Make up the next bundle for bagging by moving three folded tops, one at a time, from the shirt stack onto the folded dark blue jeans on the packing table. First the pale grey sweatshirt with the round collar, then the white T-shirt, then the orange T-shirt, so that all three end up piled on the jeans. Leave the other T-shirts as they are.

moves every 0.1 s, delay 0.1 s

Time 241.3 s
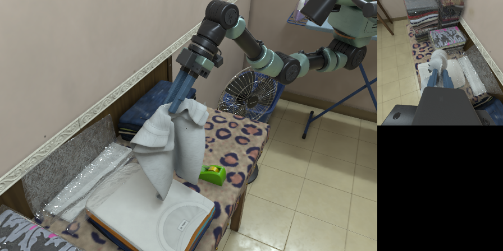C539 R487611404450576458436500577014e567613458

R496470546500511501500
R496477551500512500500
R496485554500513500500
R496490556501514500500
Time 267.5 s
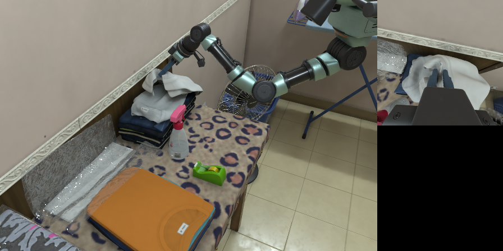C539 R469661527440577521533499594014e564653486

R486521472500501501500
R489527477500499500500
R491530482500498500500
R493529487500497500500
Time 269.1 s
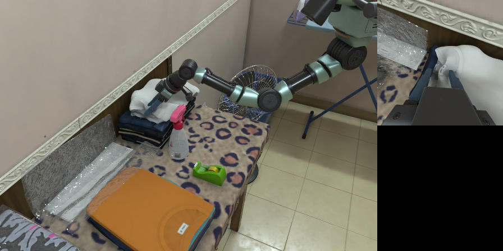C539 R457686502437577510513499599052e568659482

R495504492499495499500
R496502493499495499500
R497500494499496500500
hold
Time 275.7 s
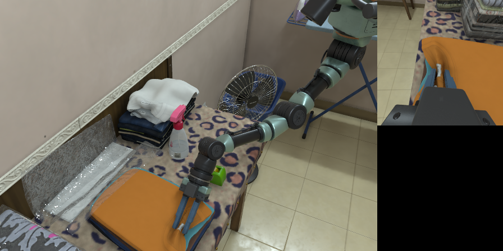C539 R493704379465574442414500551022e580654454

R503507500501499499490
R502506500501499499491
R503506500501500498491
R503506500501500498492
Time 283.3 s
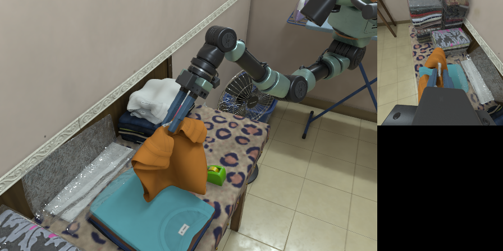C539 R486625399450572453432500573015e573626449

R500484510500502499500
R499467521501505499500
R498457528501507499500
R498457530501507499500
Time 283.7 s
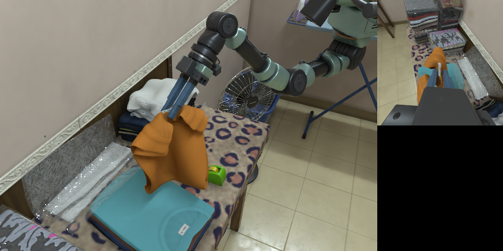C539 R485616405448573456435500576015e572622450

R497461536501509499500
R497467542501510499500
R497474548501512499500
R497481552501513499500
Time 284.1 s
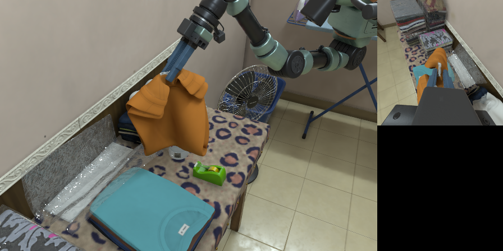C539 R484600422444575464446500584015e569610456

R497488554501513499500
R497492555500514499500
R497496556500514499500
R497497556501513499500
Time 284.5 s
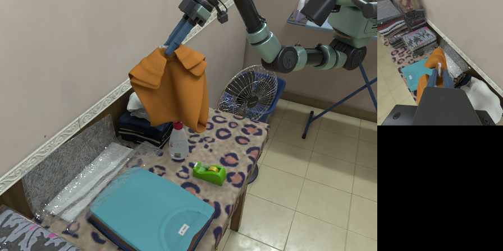C539 R483595446439575476465501594015e565609462

R497498556501513500500e493504514
R498499556501513500500
R498500555501513500500
R497500556500513499500
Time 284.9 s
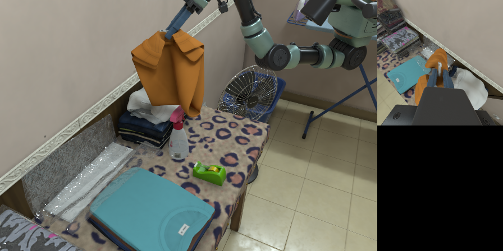C539 R482594471435576489484500599015e562611469

R497500556500513499500
R498500555501513500500
R498501555501513501500
R498501556500512500500
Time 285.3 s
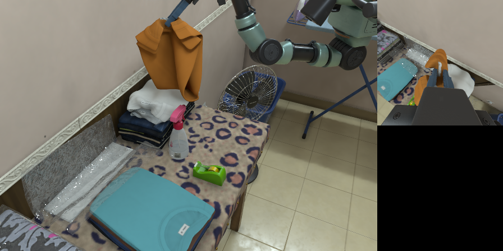C539 R481595496435576502503500600014e558611479

R499501556500512500500
R499501555500512500500
R501503555501511500500
R503504555501510501500
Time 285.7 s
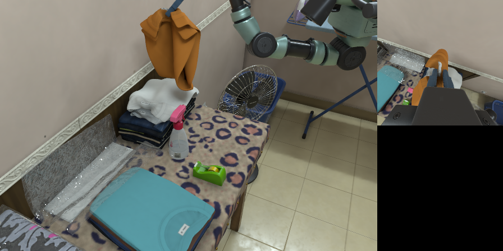C539 R480596521437576514521500598014e557610490

R506507554500509501500
R508508553500507500500
R511510552500505500500
R513512551500504500500
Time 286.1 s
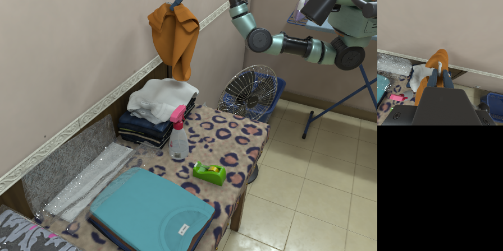C539 R483599545439576521532500595014e556612502

R516513549501503500500e502508520
R517515548
R518518547
R517523544500500500500
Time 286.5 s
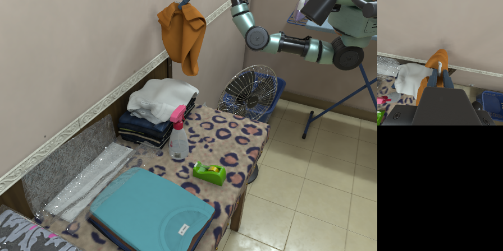C539 R490606567439576523535499594014e557615512

R513532535500498500500
R509541526500496500500
R504548513500495499500
R500552502500493499500
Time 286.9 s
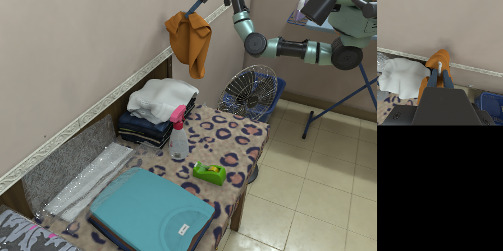C539 R496622581438576520531500595014e560625521

R497553495500492499500
R495551490500493499500
R490543480500495499500
R486534469500497500500
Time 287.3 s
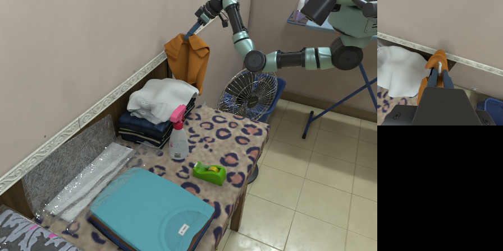C539 R494645578438577514521499598014e562641518

R482520461500500500500
R480508457500502500500e498509469
R479502455500503500500
R479501454500503500500
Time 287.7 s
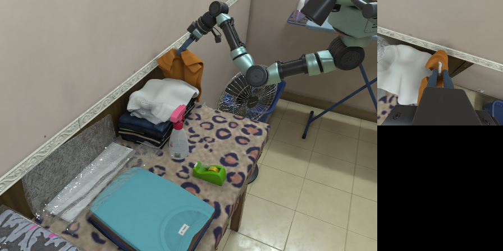C539 R485653561438577514522499598014e562650506

R479502456500504500500
R480503457499504500500
R480504458500505500500
R480505459500506500500
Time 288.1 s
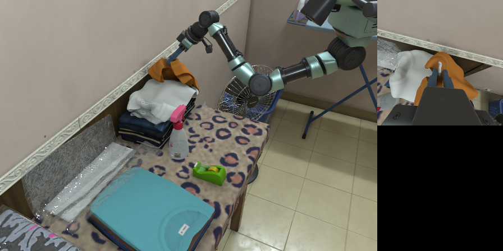C539 R476654541439577518528500596014e562651495

R481507460500506501500
R481508461500505501500
R483513465500503500500
R486519470
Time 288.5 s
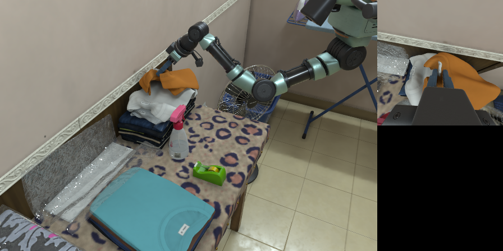C539 R467658524441577523535499593014e563651486

R488525476
R490529480499499501500
R493529485499498501500
R495527489500498500500
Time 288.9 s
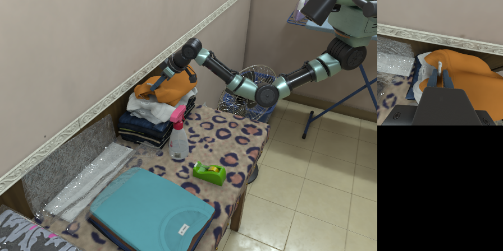C539 R463670514440577523535499594014e565654482

R496526492500497500500
R496523492499496500500
R496516490499494500500
R494509486500492500500
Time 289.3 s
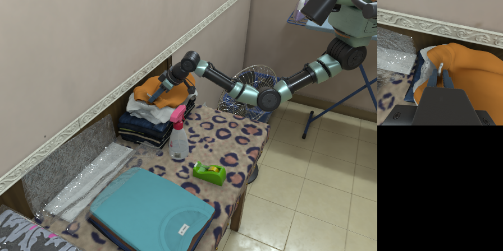C539 R461679511439577520531499595014e568658482

R493507483499492499500
R493507483499492499510
R494506486499493499500
R495506488499494499530
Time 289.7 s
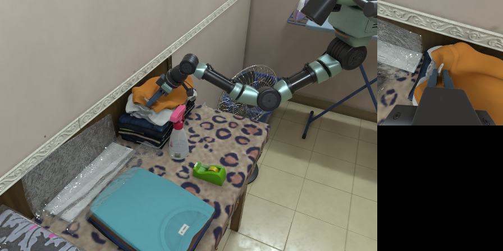C539 R458681505437576515521499598014e568658482

R496506488499495499500
R496506487499495499540
R496505490499495499528
R496503492499495500500
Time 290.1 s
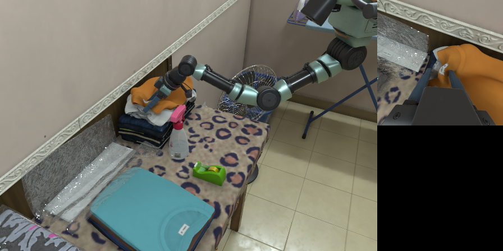C539 R457681501437577510514499599054e567657482

R496501495499496500500
R497500496499497499500
hold
hold
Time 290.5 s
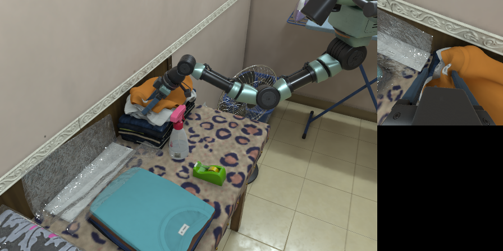C539 R456681499437577508510499599061e566656482

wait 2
R498495498
R499486498499499500519
R500473498
R501460499e492481495
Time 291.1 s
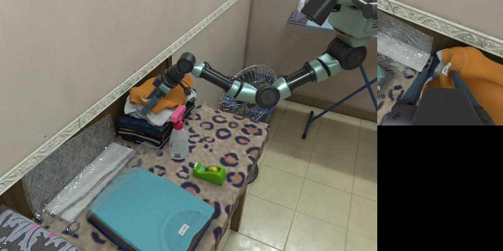C539 R456678499437577507510499599068e566655482

R507452500
R515452499
R529461498500500499500
R542473497
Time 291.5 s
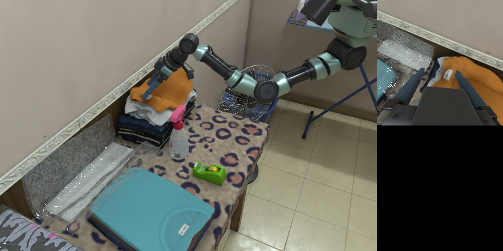C539 R459658498437577506510500600080e563647480

R549484496500500498500
R550491495
R542496496500500498500
R531498498500500498500
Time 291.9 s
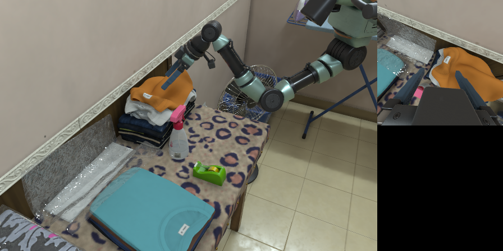C539 R479650496437578506509500600080e568655474

R517499499500500498500
hold
hold
hold
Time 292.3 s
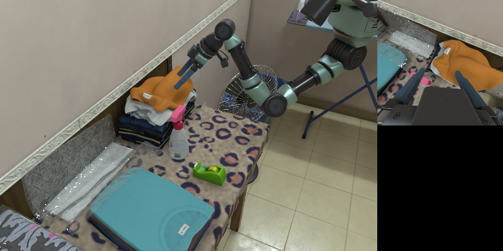C539 R488649496439579506509500600080e570657473

hold
hold
hold
hold
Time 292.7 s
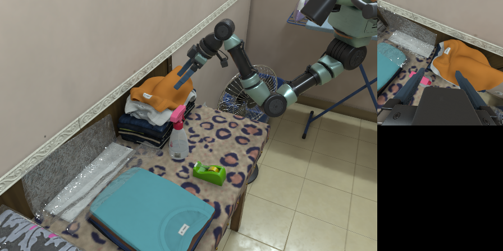C539 R488649496439579506509499600080e570657473

hold
hold
hold
hold
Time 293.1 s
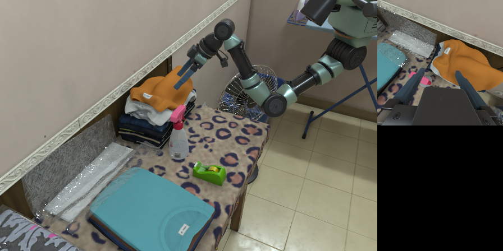C539 R488649496439579506509500600080e570657473

done
